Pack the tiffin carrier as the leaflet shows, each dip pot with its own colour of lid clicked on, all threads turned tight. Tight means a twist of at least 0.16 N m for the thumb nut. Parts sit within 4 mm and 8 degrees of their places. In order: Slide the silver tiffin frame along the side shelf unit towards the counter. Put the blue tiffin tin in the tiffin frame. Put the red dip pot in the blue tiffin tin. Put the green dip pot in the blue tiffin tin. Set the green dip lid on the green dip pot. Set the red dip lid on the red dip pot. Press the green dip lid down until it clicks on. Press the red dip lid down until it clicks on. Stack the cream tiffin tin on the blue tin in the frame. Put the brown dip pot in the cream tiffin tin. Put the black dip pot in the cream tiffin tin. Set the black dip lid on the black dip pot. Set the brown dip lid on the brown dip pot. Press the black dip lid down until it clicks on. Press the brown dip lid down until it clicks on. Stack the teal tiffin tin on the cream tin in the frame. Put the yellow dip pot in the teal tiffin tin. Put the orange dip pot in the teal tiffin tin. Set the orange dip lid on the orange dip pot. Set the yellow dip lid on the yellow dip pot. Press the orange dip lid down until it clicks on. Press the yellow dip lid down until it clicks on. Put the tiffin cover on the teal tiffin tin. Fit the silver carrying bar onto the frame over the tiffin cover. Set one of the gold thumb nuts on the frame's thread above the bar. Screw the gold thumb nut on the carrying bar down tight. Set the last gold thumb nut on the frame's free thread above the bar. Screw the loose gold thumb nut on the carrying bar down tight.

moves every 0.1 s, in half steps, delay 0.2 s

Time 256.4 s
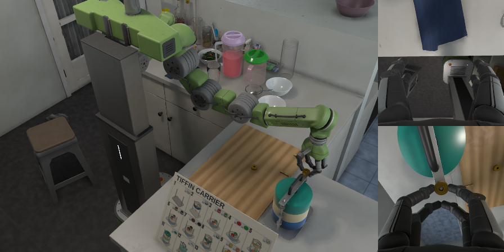C541 R603761479500600500460500592022t518482647i518519647m482506642r482494642e542718522 L459774713500600500575500433126t518574647i518426647m482426647r482574647e420738652

R494498489500576498500
R495498495500530500500
hold
hold
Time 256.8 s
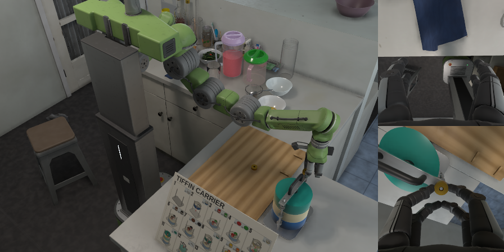C541 R603761476500600500524500597022t518482647i518520647m482506642r482494642e543719520 L459774713500600500575500433126t518574647i518426647m482426647r482574647e420738652

Rt500510497i500485495m500496499r500504499
R496496503500490498500t500503499i500495499m500499500r500501500
R497496509500450498500t500499500i500501500m500501500r500499500
R496498515500406500500t500499500i500501500r500499500
